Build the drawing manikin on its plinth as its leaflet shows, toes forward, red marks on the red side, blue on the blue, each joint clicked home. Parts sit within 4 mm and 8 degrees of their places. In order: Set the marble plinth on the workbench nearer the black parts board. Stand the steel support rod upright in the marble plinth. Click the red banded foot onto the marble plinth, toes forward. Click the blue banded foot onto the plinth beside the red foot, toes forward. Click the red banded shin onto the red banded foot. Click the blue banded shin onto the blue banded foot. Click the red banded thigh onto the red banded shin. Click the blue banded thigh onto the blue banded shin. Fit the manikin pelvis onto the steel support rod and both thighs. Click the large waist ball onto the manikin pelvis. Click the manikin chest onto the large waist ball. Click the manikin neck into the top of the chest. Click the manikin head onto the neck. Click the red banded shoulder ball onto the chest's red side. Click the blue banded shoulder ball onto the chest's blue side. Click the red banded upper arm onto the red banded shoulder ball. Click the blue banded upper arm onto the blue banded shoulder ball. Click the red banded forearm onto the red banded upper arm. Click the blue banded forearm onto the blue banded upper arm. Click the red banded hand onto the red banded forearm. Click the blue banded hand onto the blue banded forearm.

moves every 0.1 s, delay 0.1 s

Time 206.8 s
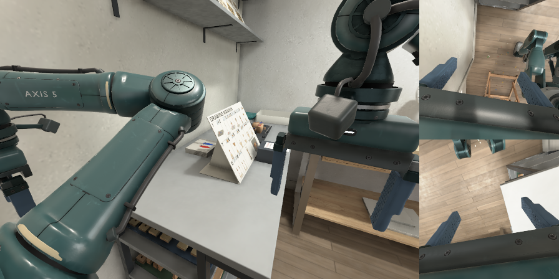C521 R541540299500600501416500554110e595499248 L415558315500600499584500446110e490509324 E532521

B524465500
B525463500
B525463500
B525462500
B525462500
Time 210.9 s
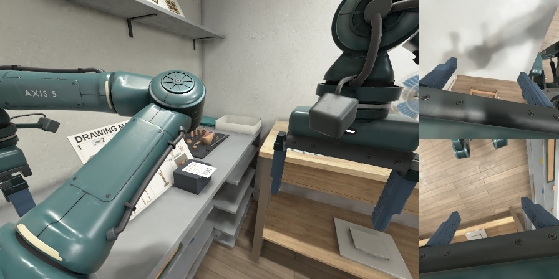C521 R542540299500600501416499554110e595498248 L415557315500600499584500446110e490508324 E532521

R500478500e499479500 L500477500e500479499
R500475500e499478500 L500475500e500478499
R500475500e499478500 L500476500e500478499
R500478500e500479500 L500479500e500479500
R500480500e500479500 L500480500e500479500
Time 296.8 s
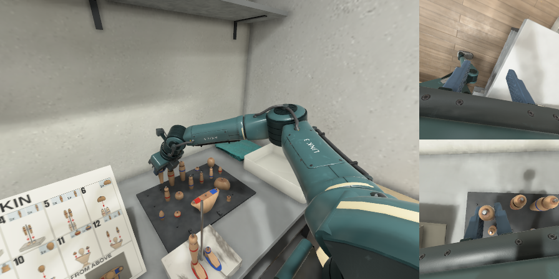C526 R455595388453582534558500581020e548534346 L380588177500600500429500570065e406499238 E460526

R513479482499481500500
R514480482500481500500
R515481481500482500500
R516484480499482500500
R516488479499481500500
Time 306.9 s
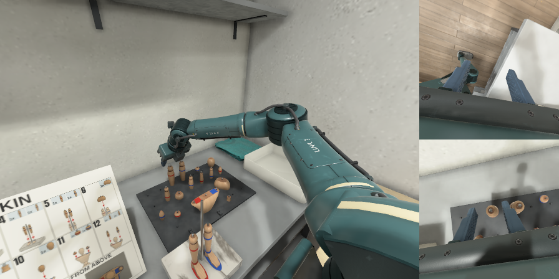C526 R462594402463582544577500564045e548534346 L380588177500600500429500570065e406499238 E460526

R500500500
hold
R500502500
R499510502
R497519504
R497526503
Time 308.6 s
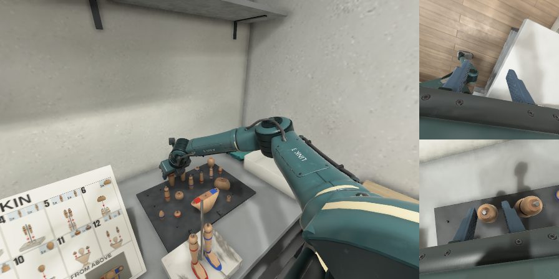C526 R461612403464582544577500564041e544542347 L380588177500600500429500570065e406499238 E460526

R500500500500500500463
hold
hold
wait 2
R500489500
R500477500
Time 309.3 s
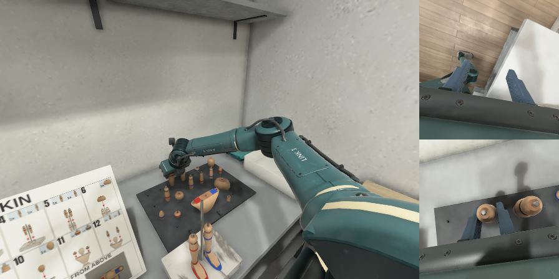C526 R461612403464582544577500564026e544542347 L380588177500600500429500570065e406499238 E460526

R500463498500501500500e505480499
R501455495500502500500
R503451487500505500500
R506454478499508500500
R509461467500512500500
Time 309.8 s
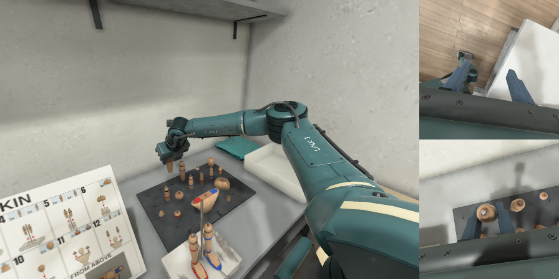C526 R462589399466582546580500559026e548532346 L380588177500600500429500570065e406499238 E460526

R511471459500515499500
R512480452500517499500
R513487449500518500500e500484496
R513490448500519500500e495483496
R513491448499519499500e488483496
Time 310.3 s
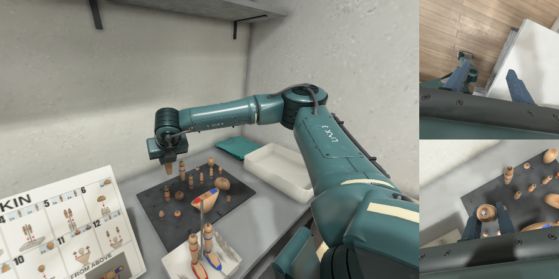C526 R468577374480581555594501533026e553523344 L380588177500600500429500570065e406499238 E460526

R513492447499518499500
R513491446500518499500
R514491446500519499500
R514491446500520500500
R514491445500519500500e470480490
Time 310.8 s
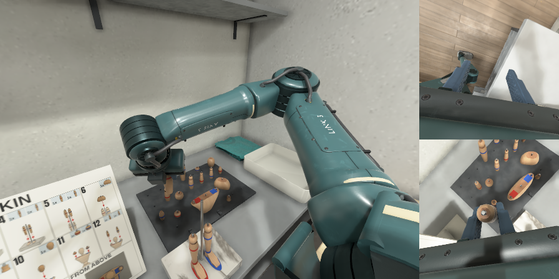C526 R475571346500582558600500500026e545514342 L380588177500600500429500570065e406499238 E460526

R513491446499518499500e468467481
R512491449499518499500e469460473
R511493453499517499500e473463471
R509499465499513500500e480473475
R506505478500508500500e485486485
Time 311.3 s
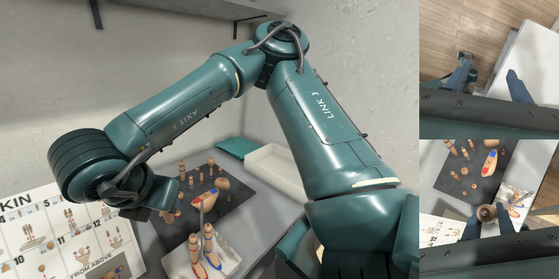C526 R481567319518582555595500469026e529498331 L380588177500600500429500570065e406499238 E460526

R503512488
R500516495499501500500
R500512499
hold
hold
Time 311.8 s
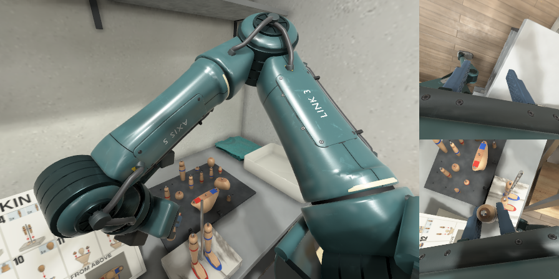C526 R482573314521582553593500464026e523496328 L380588177500600500429500570065e406499238 E460526

hold
R509501504
R520503508500500501500
R526504510
R524504510
R515504506
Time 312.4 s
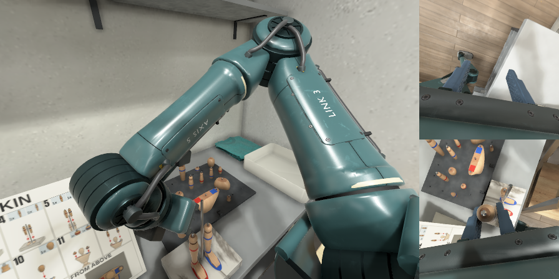C526 R491574318520582553593501464026e534497331 L380588177500600500429500570065e406499238 E460526

R506505502500501500500
R502506500
R500506500
R500504500
hold
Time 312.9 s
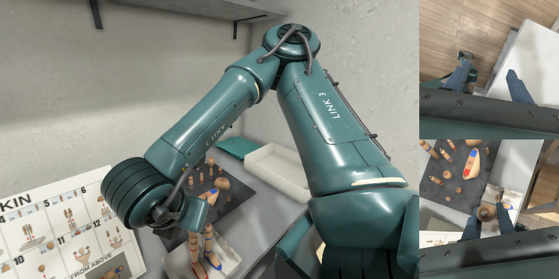C526 R494577319520582553593501463026e534498332 L380588177500600500429500570065e406499238 E460526

hold
hold
R500504500
R500508500
R500509500
R500511500
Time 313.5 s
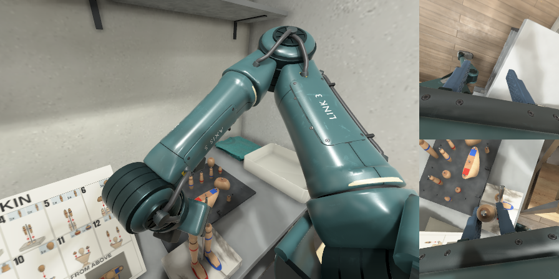C526 R493578319520582554593501463026e533499333 L380588177500600500429500570065e406499238 E460526

R500511501
hold
hold
R501506501
R501502501
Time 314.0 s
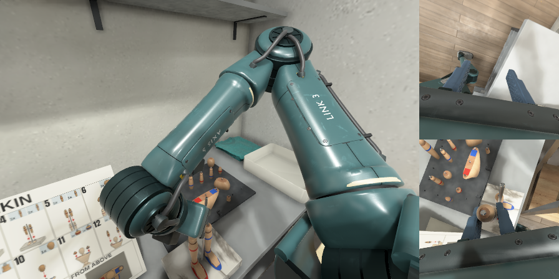C526 R493578319520581555593502463026e532499333 L380588177500600500429500570065e406499238 E460526

R501499501
R501496500
hold
hold
hold
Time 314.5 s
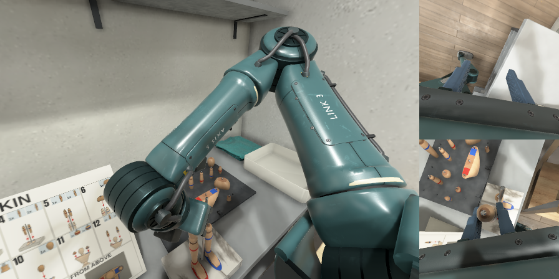C526 R494578319519583553593502463026e534499333 L380588177500600500429500570065e406499238 E460526

R500496499501500500512
Re500495497
R499496499
hold
R500501500499500499500
hold
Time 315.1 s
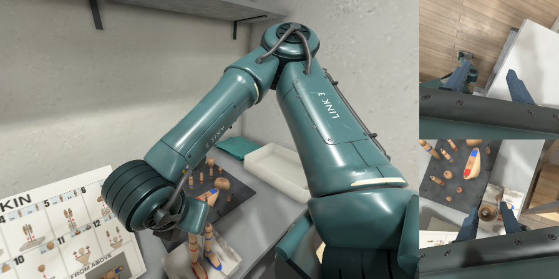C526 R493577319519582554593503463038e534498332 L380588177500600500429500570065e406499238 E460526

hold
hold
hold
R500501500
hold
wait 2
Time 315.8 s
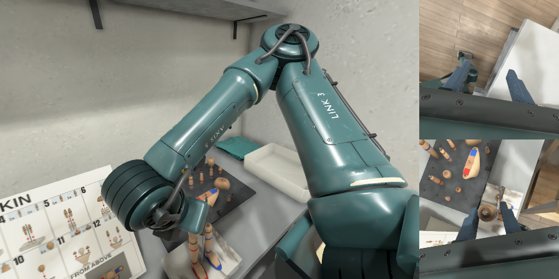C526 R493577319520582553593502463038e534498332 L380588177500600500429500570065e406499238 E460526

R498492494
R496482490500499500500
R494474493501497500500
R494470499501495500507
R493467513501491500500
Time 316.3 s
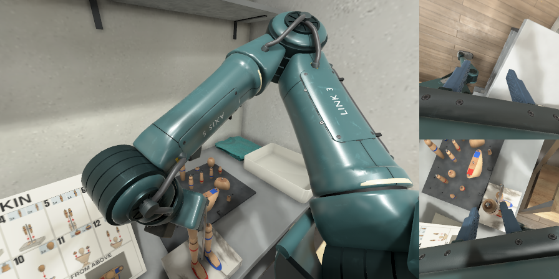C526 R492569316518582555594502466038e535495330 L380588177500600500429500570065e406499238 E460526

R493466527501487499500
R493467537501484499500e538505504
R492468542502482500500e538509504
R490474546503482500500e535515507
R490481550503482500500e530519507
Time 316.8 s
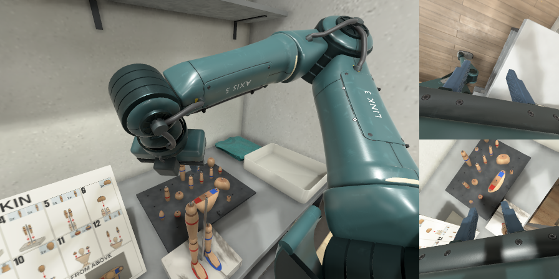C526 R488551333503581559600502493045e552496331 L380588177500600500429500570065e406499238 E460526

R490487553502481500500e527521507
R490492554502481500500
R489497553503481500500
R489500553503482501500
R489503553503482501500
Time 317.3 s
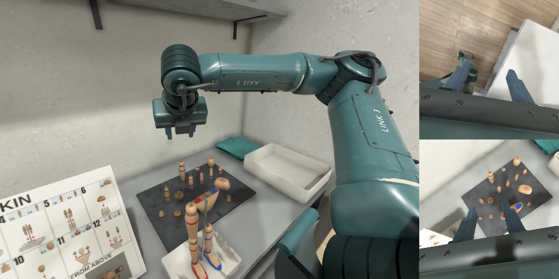C526 R482545365480578560595501530045e567510335 L380588177500600500429500570065e406499238 E460526

R489507552502481501500e509518505
R489513548502481501500e507516504
R490520544502481502500e505518505
R491528539502480502500e504520506
R492535533502481502500
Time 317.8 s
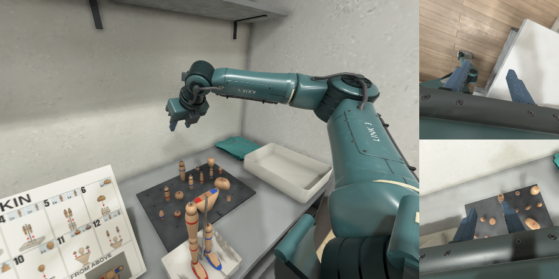C526 R477553391459575551578501562045e570520338 L380588177500600500429500570065e406499238 E460526

R492542527502481502500
R493548523502481502500
R494551520501482502500
R494550519501483503500
R493549518501483503500
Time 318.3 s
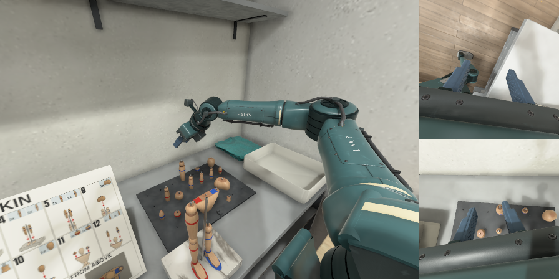C526 R475575403443573538556500583045e569530341 L380588177500600500429500570065e406499238 E460526

R494546516501484502500
R495536512501487502500
R496524507501491502500
R498512503
R499504501500499500500
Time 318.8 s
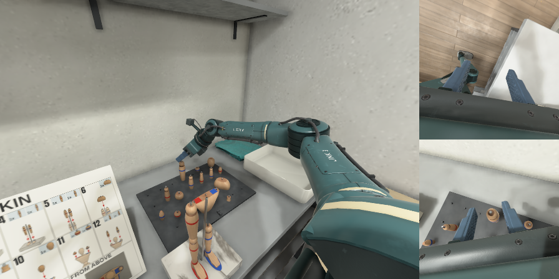C526 R473594410434570525535500594045e562543345 L380588177500600500429500570065e406499238 E460526

hold
hold
R497509501
R494518502
R495526501
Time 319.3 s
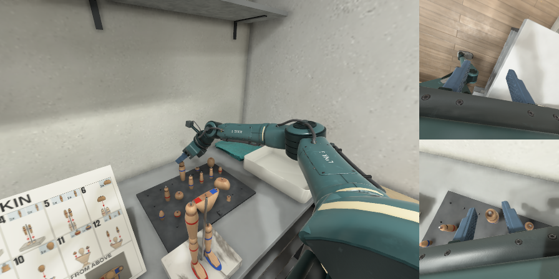C526 R472597411434571525535500594045e561544345 L380588177500600500429500570065e406499238 E460526

R498528500
R500528500e493509501
R500524500e495510500
R500515499e496507501
R501506500
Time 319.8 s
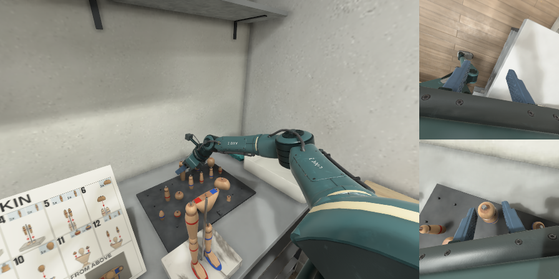C526 R471611411434571525535500594045e557550346 L380588177500600500429500570065e406499238 E460526

hold
hold
R500500500500500500460
R500500500500500500460
R500500500500500500460
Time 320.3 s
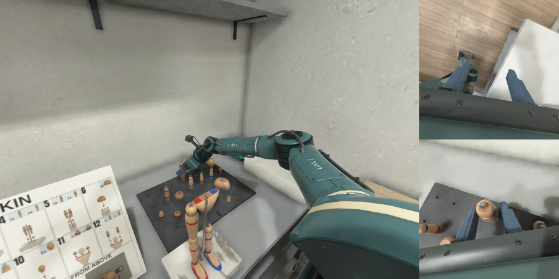C526 R471612411434571525535500594031e557551345 L380588177500600500429500570065e406499238 E460526

hold
hold
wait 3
R500489500
R500479499500499500500
R502474496500496500500
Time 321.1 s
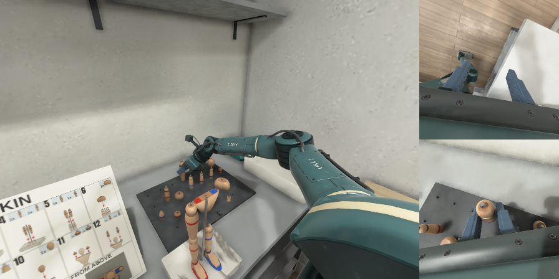C526 R471610411434571525535500594026e557550345 L380588177500600500429500570065e406499238 E460526

R503473491500492500500
R505470486500487500500
R507468482500484500500
R508466480500482500500
R509465478499481500500
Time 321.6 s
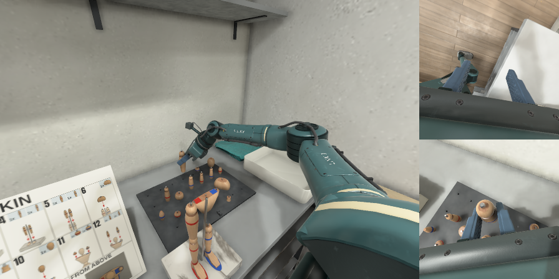C526 R474593404430571511515499599026e564544344 L380588177500600500429500570065e406499238 E460526

R509464478499480500500
R509466477499480500500
R510468476500480500500
R512471474500481500500
R514476472499481500500
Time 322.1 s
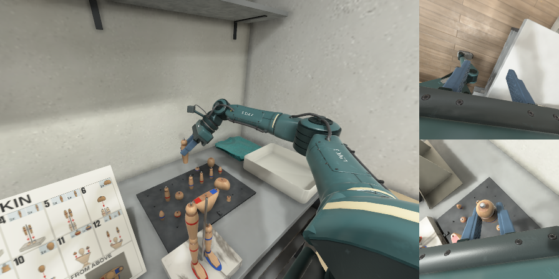C526 R478576393431571487482499598026e566540343 L380588177500600500429500570065e406499238 E460526

R515481470499480500500
R516486467499480500500e509494496
R517491465499481500500
R519495462499481500500
R520498461500481500500
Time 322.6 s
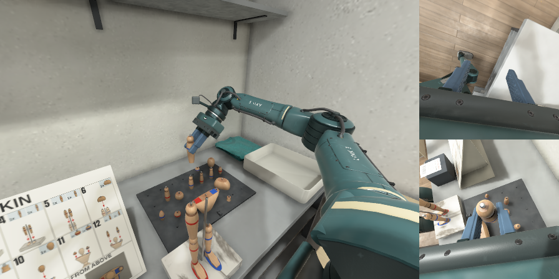C526 R487567375440571463448500585026e571538342 L380588177500600500429500570065e406499238 E460526

R521499461499480500500
R521500461499480500500
R521501461499481500500
R521500461499481500500
R520499463499481500500
